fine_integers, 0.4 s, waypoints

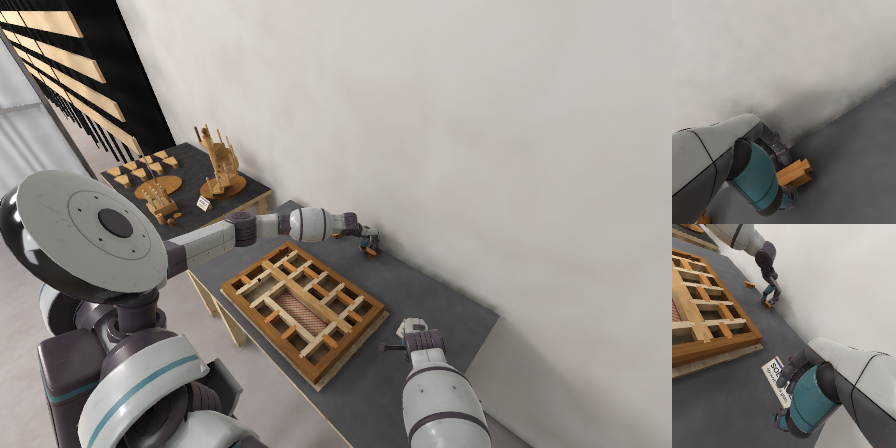R 611 -357 935, 0 0 -100, 87 48 0, 33, tips 21 32 153, 34 85 154, 9 85 155. L 983 109 808, 0 0 -100, -100 -2 0, 33, tips 22 -29 153, 33 -82 154, 9 -83 154. Base. Camera 135 -567 1848, 53 57 -63, 69 -72 -6
61075,-35692,93472,-15942,-27057,-44,3292,2139,3151,15303,3396,8455,15446,944,8513,15451,98348,10876,80769,-22387,22020,61,3278,2178,-2916,15301,3346,-8215,15441,897,-8252,15403,0,0,0

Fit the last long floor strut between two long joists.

61073,-35690,93475,-15941,-27058,-47,3299,2147,3103,15304,3394,8461,15444,942,8518,15447,98904,10895,80903,-22376,22011,50,3286,2178,-3116,15301,3322,-8499,15516,898,-8466,15481,9,12,-1
